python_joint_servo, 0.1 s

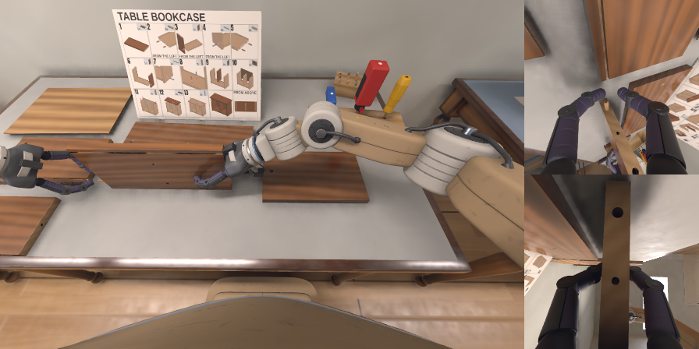R joints 71 7 -81 82 -38 0 -27, 391 158 64, 1 85 -53, -100 1 0, 10, tips 0 -12 145, 0 15 146. L joints 90 85 -95 98 -55 15 -79, 399 459 34, 36 -37 -86, 92 -1 39, 17, tips 0 17 146, 0 -16 147. Torso joints 404. Base. Head 1 55. Camera 103 4 481, 57 0 -82, 1 -100 0
right.servo_j([1.234, 0.117, -1.419, 1.434, -0.655, 0.001, -0.479])
right.gripper.move(0.010)
right.move_thumb(0.000, -0.012, 0.145)
right.move_index(0.000, 0.015, 0.146)
left.servo_j([1.573, 1.485, -1.666, 1.703, -0.964, 0.268, -1.382])
left.gripper.move(0.017)
left.move_thumb(0.000, 0.017, 0.146)
left.move_index(0.000, -0.016, 0.147)
torso.move(0.404)
base.move(0.000, 0.000, 0.000)
head.move(0.010, 0.966)

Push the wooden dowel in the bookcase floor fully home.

right.servo_j([1.237, 0.116, -1.418, 1.435, -0.658, 0.000, -0.476])
right.gripper.move(0.000)
right.move_thumb(0.000, 0.025, 0.118)
right.move_index(0.000, -0.037, 0.102)
left.servo_j([1.585, 1.487, -1.649, 1.821, -0.985, 0.094, -1.284])
left.move_index(0.000, -0.017, 0.147)
